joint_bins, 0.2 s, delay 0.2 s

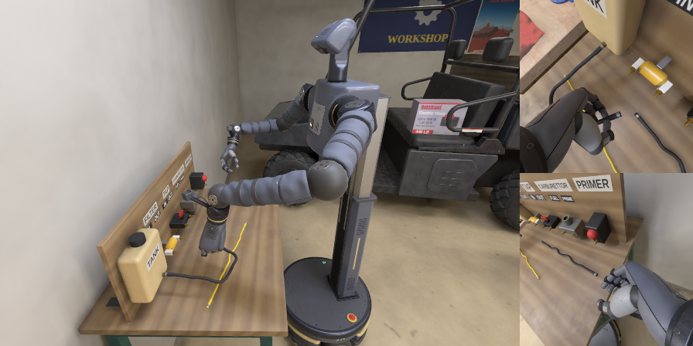R joints 15 52 -22 101 83 -66 36, 465 -228 106, -36 68 -64, 90 8 -42, 21, tips 15 29 124, 21 65 125, 4 65 125, -12 65 122, -27 68 110. L joints 71 54 -93 87 72 -61 108, 571 288 68, -2 -58 -81, -39 -74 54, 0, tips 18 -36 106, 18 -55 109, 6 -45 62, -11 -44 55, -22 -42 51. Torso joints 830. Base. Camera 492 964 655, -12 -89 -44, -99 15 -2

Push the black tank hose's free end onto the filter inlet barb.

128 128 128 128 128 128 128 55 128 128 128 128 128 128 128 128 128 128 128 128 128 128 128 127 119 134 104 138 125 133 0 129 123 125 129 131 124 128 128 128 128 128 128 128 128 128 128 128 128 128
